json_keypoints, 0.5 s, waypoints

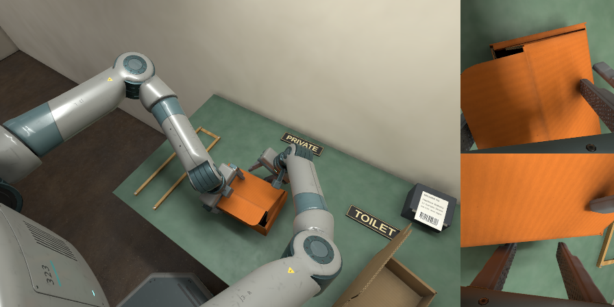R 689 24 52, -11 52 -85, -18 83 53, 60. L 545 24 99, 32 8 -95, 94 13 32, 128. Base. Camera 302 -337 946, 35 47 -81, 72 -69 -9
{"right": {"points": [702.4, -38.7, 154.1, 696.3, -9.3, 31.3, 682.2, 56.7, 73.6]}, "left": {"points": [507.1, 14.3, 212.5, 614.3, 33.6, 123.0, 475.5, 14.9, 75.1]}, "base": [0.0, 0.0, 0.000]}

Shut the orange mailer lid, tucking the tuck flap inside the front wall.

{"right": {"points": [696.0, -38.8, 153.5, 689.2, -9.4, 30.7, 674.0, 56.3, 73.1]}, "left": {"points": [500.0, 12.4, 221.8, 608.6, 32.0, 134.1, 470.6, 13.8, 83.9]}, "base": [-0.1, 0.0, 0.000]}
